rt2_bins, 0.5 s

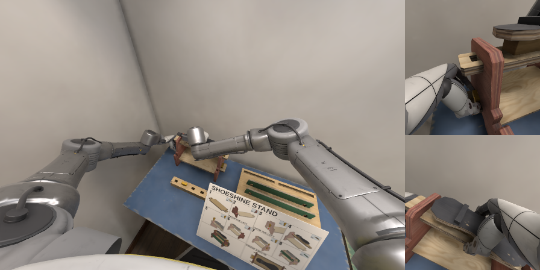R 652 150 179, 4 14 -99, 97 -23 0, 52, tips 13 16 134, 25 84 135, 6 84 135, -11 85 131. L 683 293 72, -11 -50 -86, -98 21 0, 18, tips 15 -27 134, 17 -75 136, 7 -47 74, -11 -44 66. Base. Camera 137 20 804, 69 14 -71, 20 -98 0

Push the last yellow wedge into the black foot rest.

0 128 128 128 128 128 128 164 128 128 128 128 128 128 128 128 128 128 128 128 128 129 130 128 128 128 192 128 130 128 128 128 128 128 128 128 128 128 128 128 128 128
